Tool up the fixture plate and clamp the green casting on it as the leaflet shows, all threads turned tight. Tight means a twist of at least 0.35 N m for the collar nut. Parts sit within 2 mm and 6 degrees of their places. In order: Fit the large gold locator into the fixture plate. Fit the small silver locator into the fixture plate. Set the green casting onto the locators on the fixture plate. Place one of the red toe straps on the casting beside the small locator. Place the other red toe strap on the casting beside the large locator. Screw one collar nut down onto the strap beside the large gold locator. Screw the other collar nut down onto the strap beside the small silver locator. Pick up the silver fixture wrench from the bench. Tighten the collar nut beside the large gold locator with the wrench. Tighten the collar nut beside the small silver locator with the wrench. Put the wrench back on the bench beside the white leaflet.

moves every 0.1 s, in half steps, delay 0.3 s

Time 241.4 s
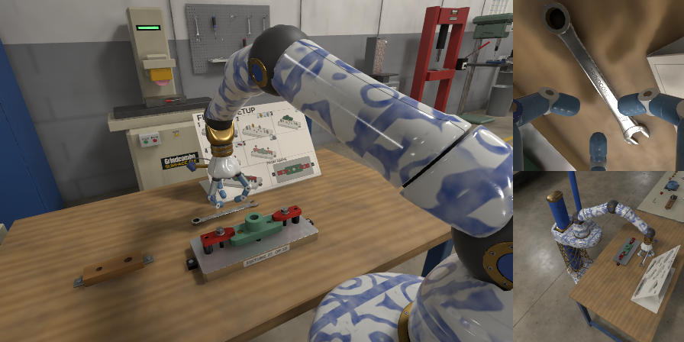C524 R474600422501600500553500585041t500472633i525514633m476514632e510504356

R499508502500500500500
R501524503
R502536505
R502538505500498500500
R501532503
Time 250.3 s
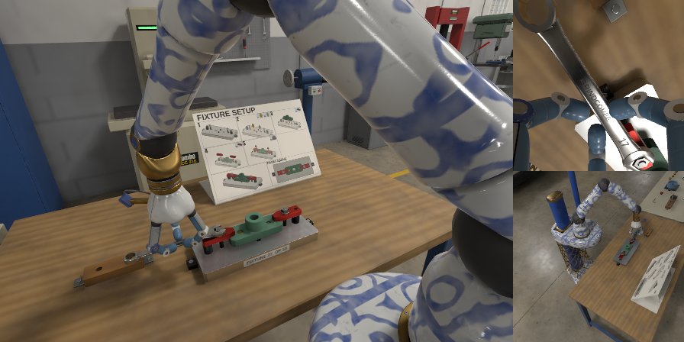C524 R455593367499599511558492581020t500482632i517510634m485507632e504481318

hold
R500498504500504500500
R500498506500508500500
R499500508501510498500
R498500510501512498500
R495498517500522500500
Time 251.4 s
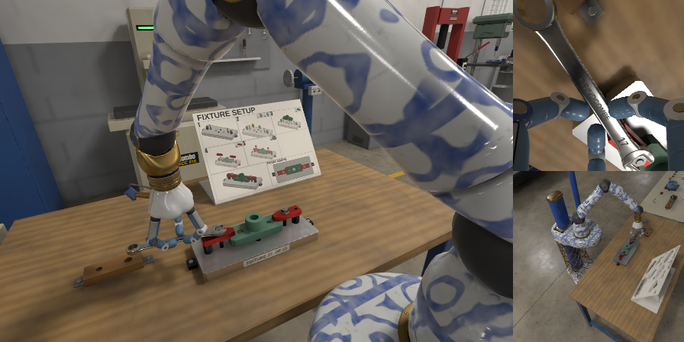C524 R454593371501599511570492571020t500481632i517509633m485506631e501484319

R501498535501542498500
R503500536500542500500
R505500535502540501500
R506500533502540501500
R508498534500542500500
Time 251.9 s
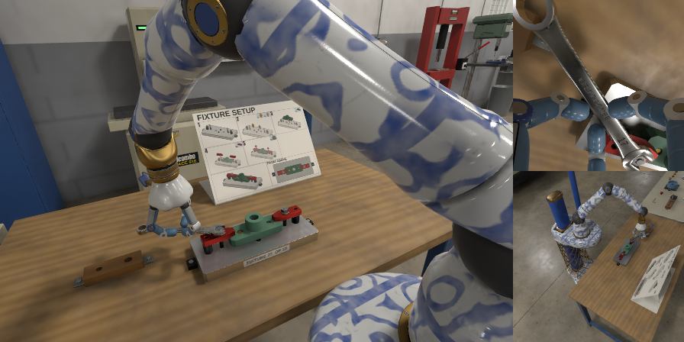C524 R453593379506599510592491537020t500481632i517509633m485506631e496490321

R510498534500542500500
R512498533500538500500
R513498527503534499500
R511500522503526499500
R506500516500514500500
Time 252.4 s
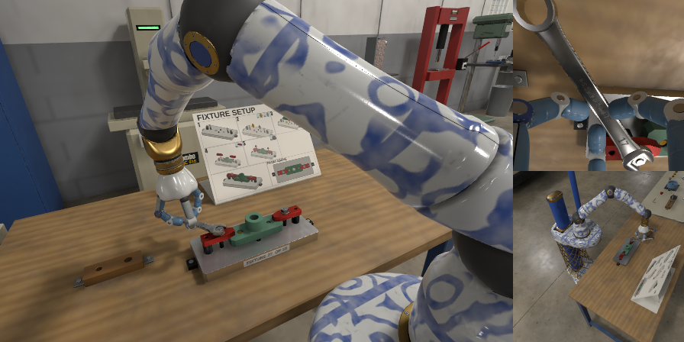C524 R455593387509599507600491501021t500481632i517510633m485507632e494496326

R504498510500508500500i488494491m505502499
R505498509
R503498508502504501500
R503498508
R503498508500504500500
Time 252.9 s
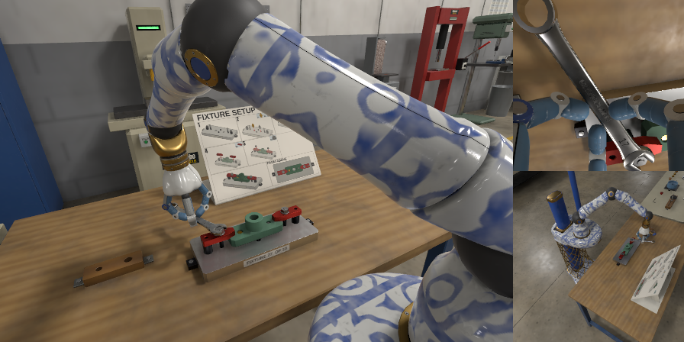C524 R457593391510599505598491481021t500481632i517510633m484508632e493498328

hold
R505498509
R505498509502504501500
hold
R504498506500504500500
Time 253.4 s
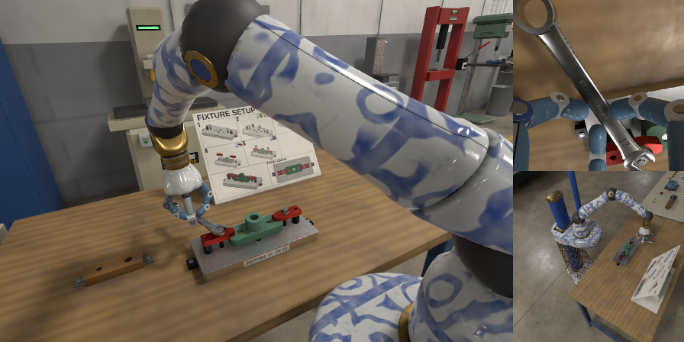C524 R457593392510599505597491479021t500481632i516510633m484508632e493498328

hold
hold
hold
R501500503503496499500
R500500500503492499500
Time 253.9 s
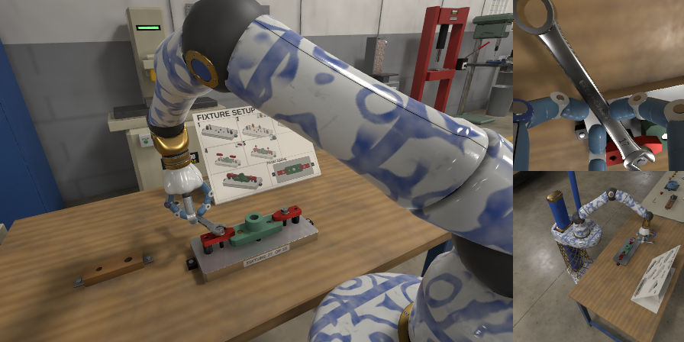C524 R457593392510599504597491476021t500481632i516510633m484508632e493498328

R497498497500490500500
R494498498500490500500
R486498503500492500500
R476498510i490492491
R470500514
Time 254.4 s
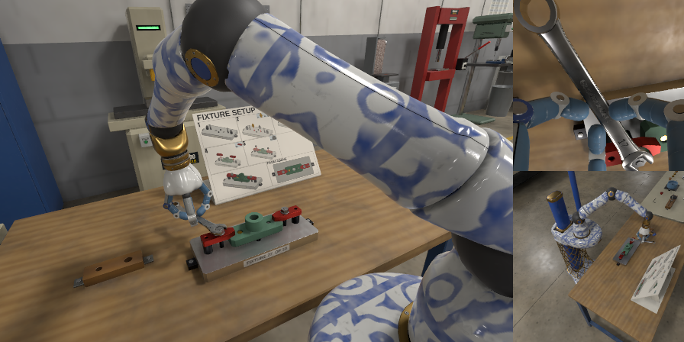C524 R457593392510599505598491481021t500481632i516511633m484507632e493498328

R470498514
R482482508i490492492
R497464503499498502500
R513460501497484501500
R528468501497468501500
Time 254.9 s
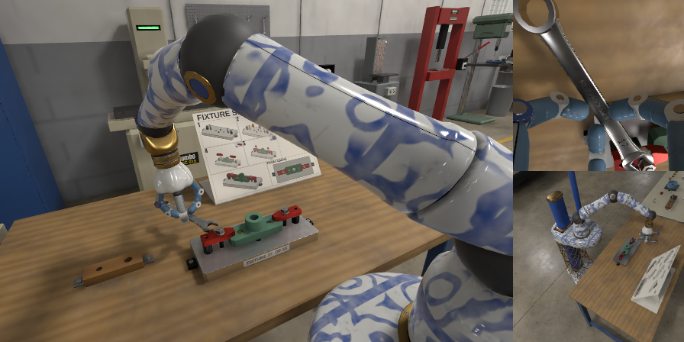C524 R451593394510599506598491484021t500481633i516510633m484507632e492503331

R542476502494452500500
R553480503492440499500e530458500
R558486502491434501500
R559490503493434501500
R559490503493434501500
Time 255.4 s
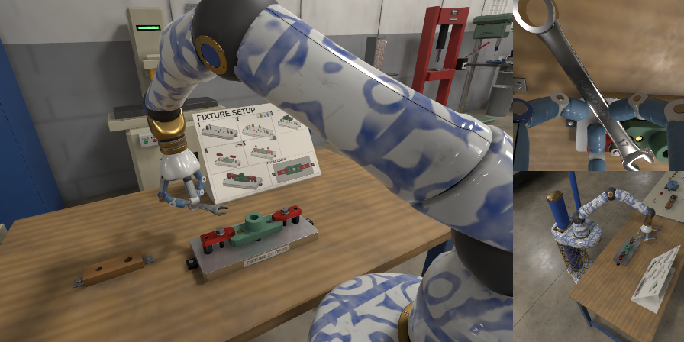C524 R457585395509600505599491511021t500481633i516510633m484507632e496496331

R559490503493432501500
R559492503493432501500
R559494503494434500500
R558494502493434501500
R558494502493432501500
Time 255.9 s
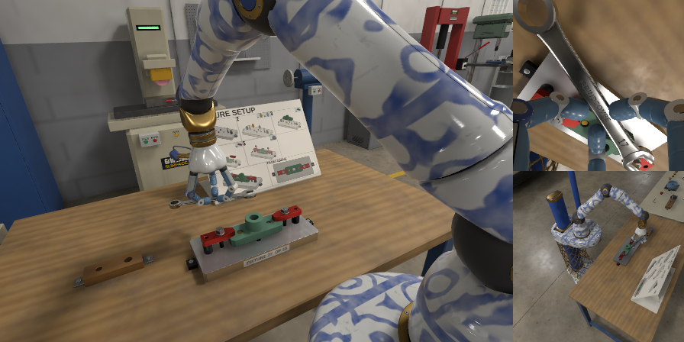C524 R472583396506600503574494567021t500481633i516510633m484507632e507484332

R559496503495432502500
R559498505495434502500
R559496503495434502500
R557496504495432502500
R559498503494432504500
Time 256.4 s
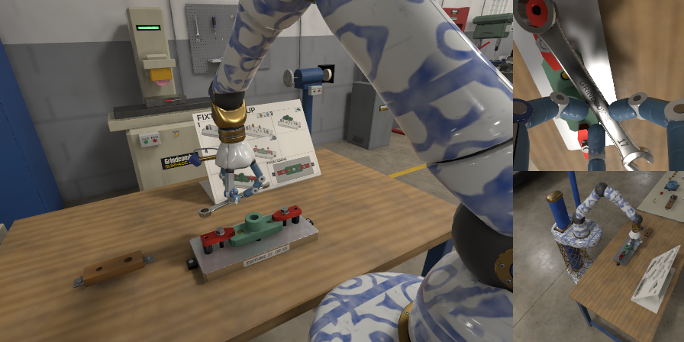C524 R488582397504600501522498597021t500481633i516510633m484507632e519477336

R559500503494434504500
R559498503496434505500
R558500502496434505500
R557500504496432505500
R559500505498432506500
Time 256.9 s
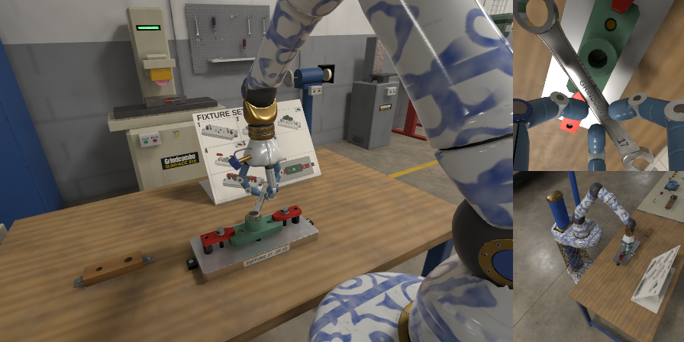C524 R503582398502600498462502593021t500481633i516510633m484507632e530472339

R559500503498432506500
R559502503498434506500
R557504504498434506500
R557504504498434506500
R558504502498434506500
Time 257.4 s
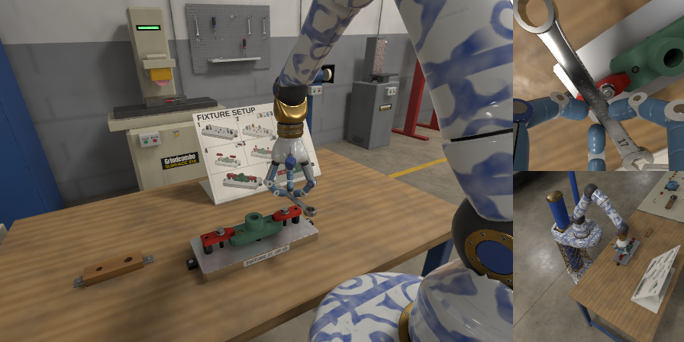C524 R517582398500600497419502558021t500481633i516510633m484507632e541469341

R559506503500432506500
R559508505500432506500
R557510504500434506500
R551516502500442506500
R540524502500454506500t500503498i490492492m505503498
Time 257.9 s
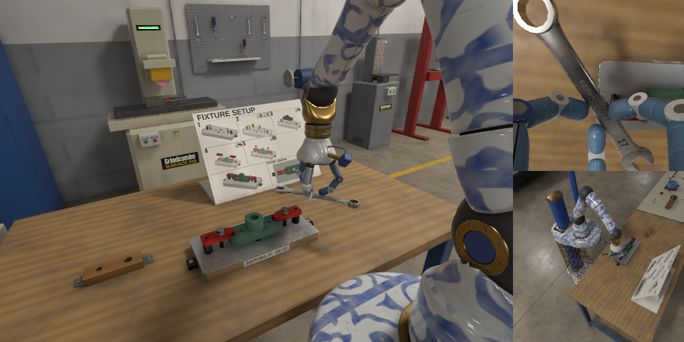C524 R534584400498600494400498495021t500481633i516510633m484507632e552469343

R523530501501472503500
R508532501
R501522498
hold
hold
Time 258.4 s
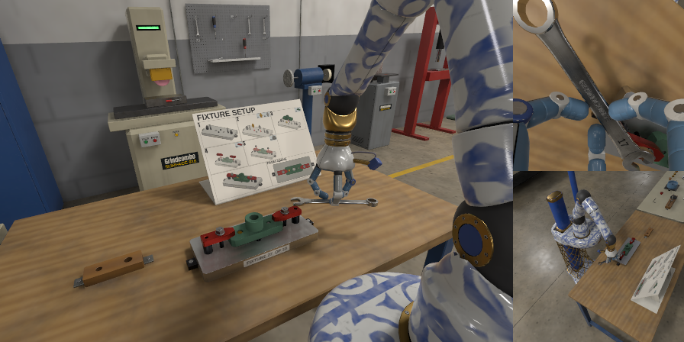C524 R545590400497600493411494456021t500481633i516510633m484507632e559471347

hold
R494502500502500501500
R488506497506500502500
R482506497506500502500
R480502496504500502500
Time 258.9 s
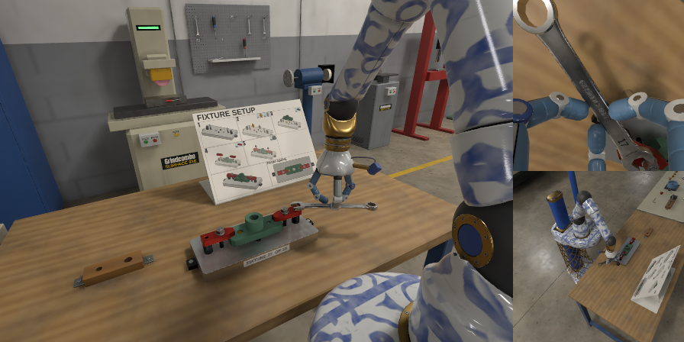C524 R545592400497600493410494456021t500481633i516510633m484507632e559472348

R480500496
R480500496
R476500495
R476500496
R486498498
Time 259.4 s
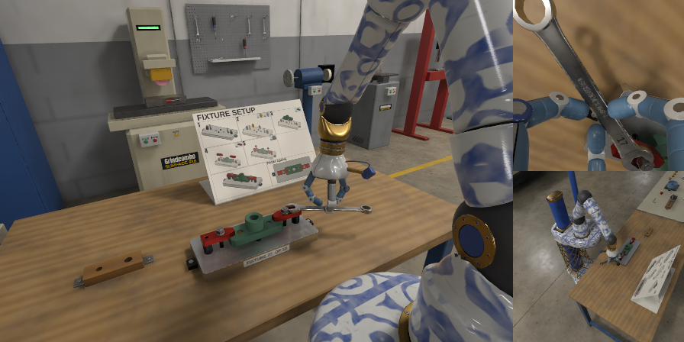C524 R541594399496600496410494456021t500481633i517508633m485506632e558471348

Ri488496492m502496497
R500498500
hold
hold
R501500498500504500500
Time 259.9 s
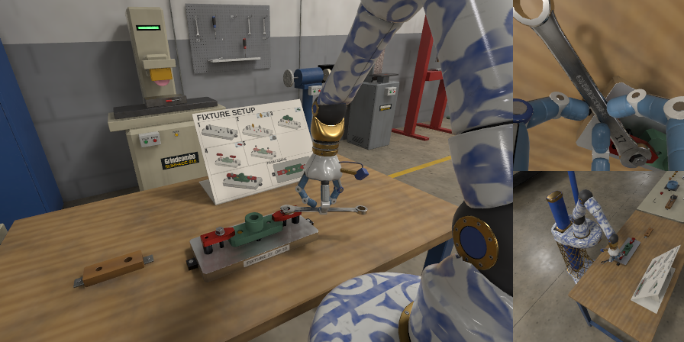C524 R536594399495600496411494456019t500481632i518507633m489508629e556471348

R500500494500508500500i487497492
R499498491501512498500
R500498489501516498500
R499500482500524500500
R497500475500534500500
R495498470500540500500
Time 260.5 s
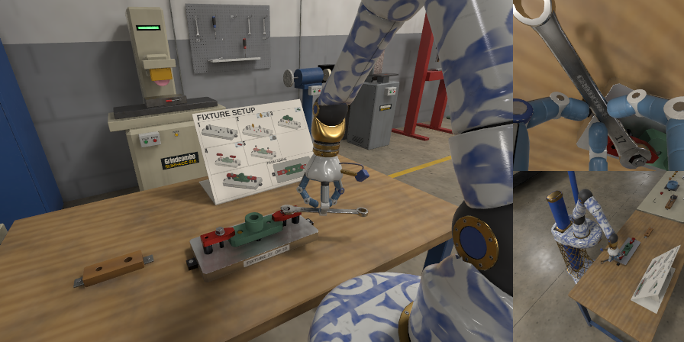C524 R536594398496600497409495460018t500481632i518508633m490505628e556471347

R491498468498542499500
R489498469498542499500
R487500469498542499500
R486498470498542499500
R484498472498542499500
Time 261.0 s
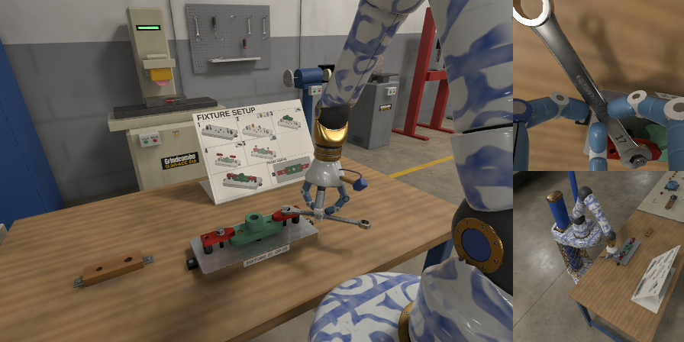C524 R535594391495600499401495488018t500481632i518508633m490505628e554468342

R481500473500542500500
R478500474500542500500
R478498476498542499500i488497493m500500501
R477498477498540499500
R481500483500532500500
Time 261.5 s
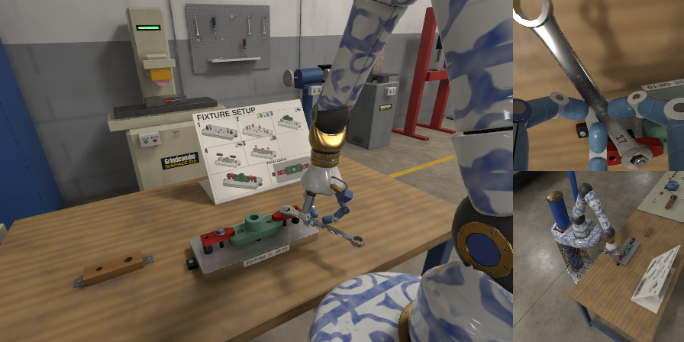C524 R531594384494600500404494526018t500480633i517508633m490505628e550466337

R484500487500524500500
R490498492500514500500
R493498495498508499500
hold
R494500498500504500500t500505497i490495495
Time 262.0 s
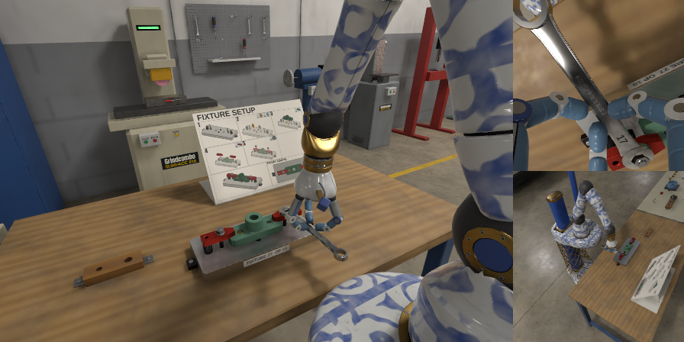C524 R527594380494600502416494554018t500480633i517509633m490506629e546465334

R493500497500504500500
R493498495500504500500
R495498496500504500500
R495500496500504500500
hold
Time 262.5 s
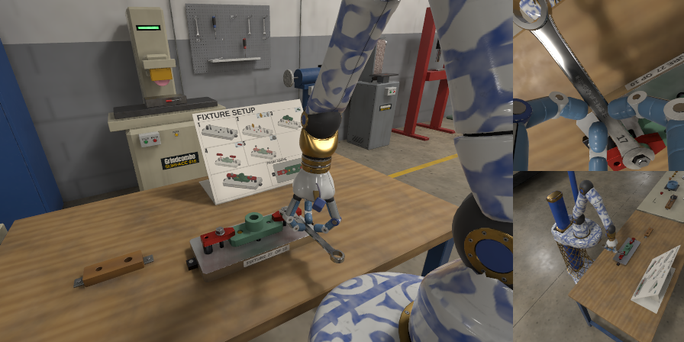C524 R526594379495600502418495557018t500480633i517509633m490506629e546465333

R494500498500504500500
hold
hold
hold
R498500499498496499500
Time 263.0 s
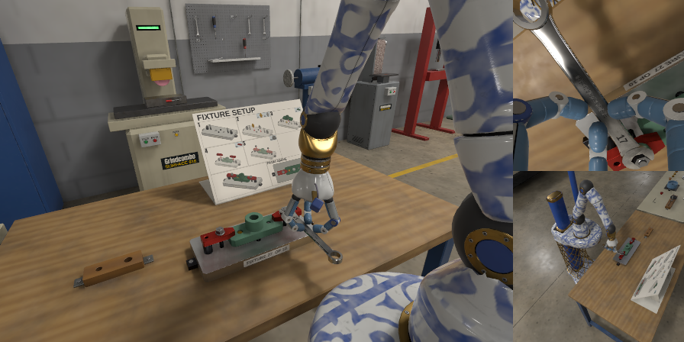C524 R526594379494600502420494559018t500480633i517509633m490506629e546465333

R502500501500492500500
R506500502500490500500
R507498503500490500500
R510498496
R514498488
R517498481
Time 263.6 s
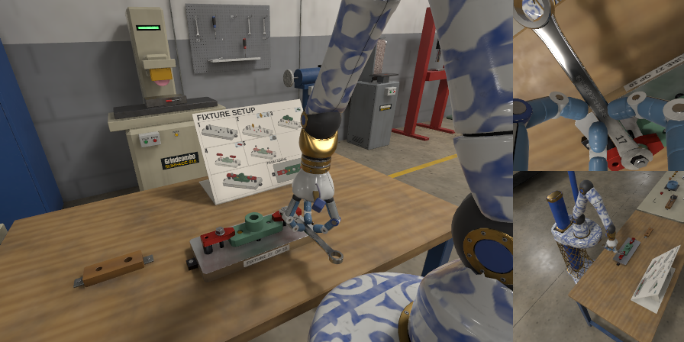C524 R526594379494600502417494556018t500480633i516509633m490506629e546465333

R518498482
R518496482
R515496485t500505498i491494495m502499500
R508500490t500503499m503499499
R503500497501498498500t500499502i503501504m498501503
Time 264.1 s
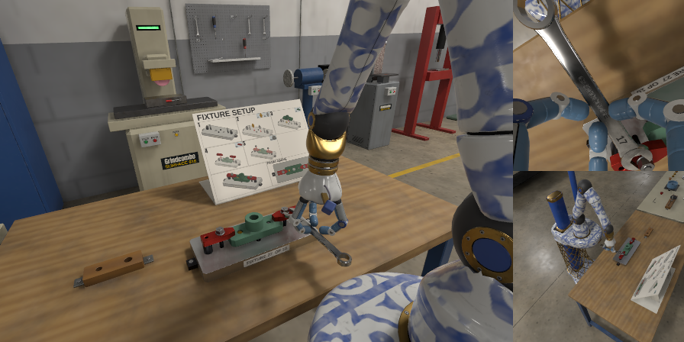C524 R529593376494600502416494554015t500482632i514509633m490506629e548464331

Rt500502503i500500505m501500504
R500500500500500500500
Rt500504501i497498501m503499501
Rt500505500i496497500m504497500
Rt500505500m505497500
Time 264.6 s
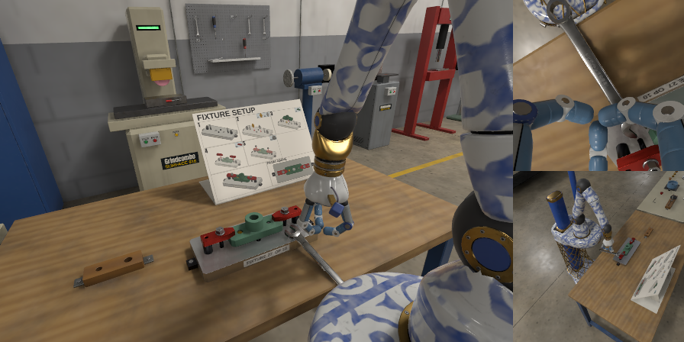C524 R532593374495600502415495553008t500486631i508505631m490506631e549463330

R500502500t500495500i507504500m495503500
R499510497502498501500t500488501i512507499m490507499
R498516495504498500500t500485501i516510499m485509499
R498518495506498500500t500486500i513508500m486508500
R498518495506496500500m491505500
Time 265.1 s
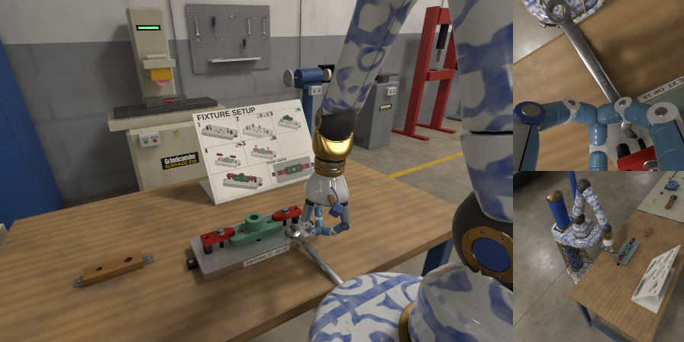C524 R532593374495600502416495553000t500491633i506503634m493504634e549463330

R498518495506496500500
R498518495506498500500i502501500
R498516495506498500500
R498516495
R498516495504496500500
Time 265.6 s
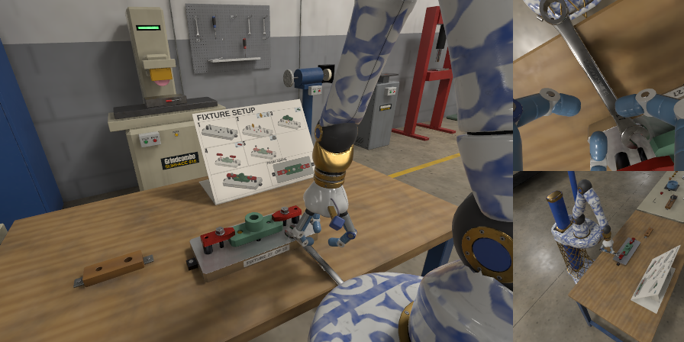C524 R531598373494600506414492551039t500472633i523513633m476514633e548464332

R497514497
hold
R500502500502500501500
hold
hold
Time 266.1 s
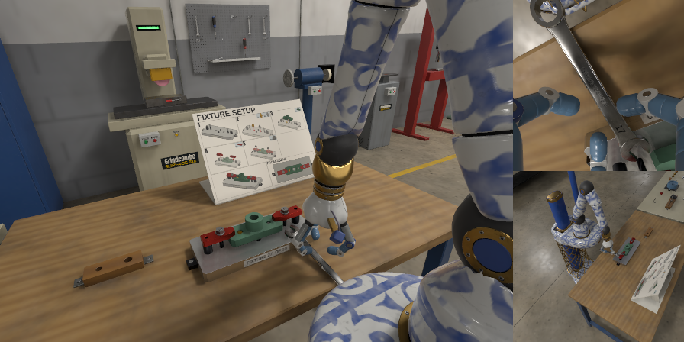C524 R530602372494599510413490548040t500472633i524514633m476514633e546465335

R500508500
R500516500
R500520500
R498518499
R498518499
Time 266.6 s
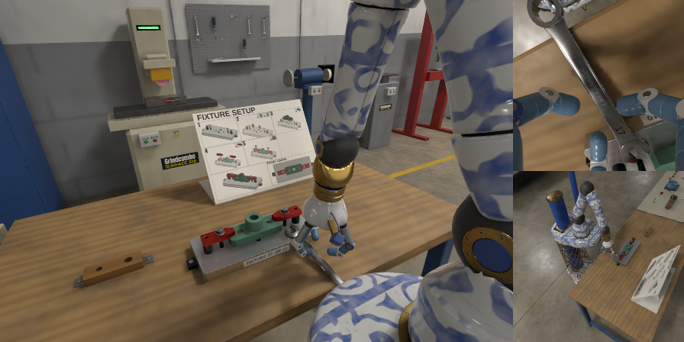C524 R530603372494599511413489548040t500472633i524514633m476514633e546466336

R500516500
R500510500
hold
hold
hold
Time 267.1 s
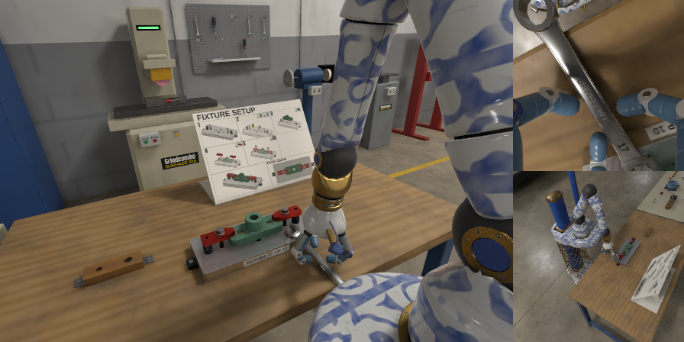C524 R530608372494599511413489548040t500472633i524514633m476514633e544469341

Rt500504500i497498500m502499500
Rt500507500i495497500m504497500
hold
Ri495497500m504497500
Rt500503500i495497500m505498500
Ri495497500m505498500
